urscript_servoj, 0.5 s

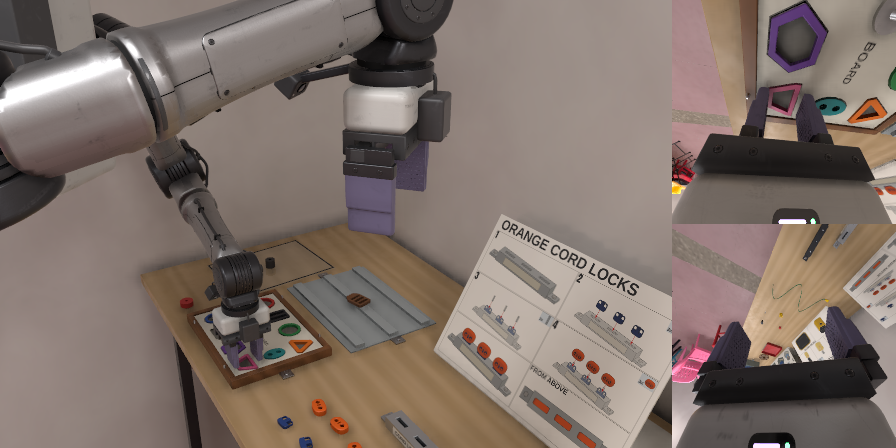R joints 99 23 -82 77 -85 103 -125, 599 -109 558, 0 0 -100, 0 100 0, 94. L joints -22 42 -30 117 21 -75 1, 197 280 36, 0 0 -100, 64 77 0, 36. Torso joints 521. Base. Camera 757 -636 778, -34 85 -41, 93 36 -2
servoj([1.7232, 0.3998, -1.4372, 1.3434, -1.4750, 1.7893, -2.1781]) # right
rq_move(0) # right
servoj([-0.3834, 0.7292, -0.5195, 2.0342, 0.3742, -1.3141, 0.0187]) # left
rq_move(157) # left
set_torso([0.521])
set_base([0.000, 0.000, 0.0000])

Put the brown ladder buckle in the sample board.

servoj([-0.3758, 0.8820, -0.3748, 1.9543, 0.6058, -1.2271, -0.0390]) # left
rq_move(132) # left
set_base([0.000, 0.000, 0.0003])
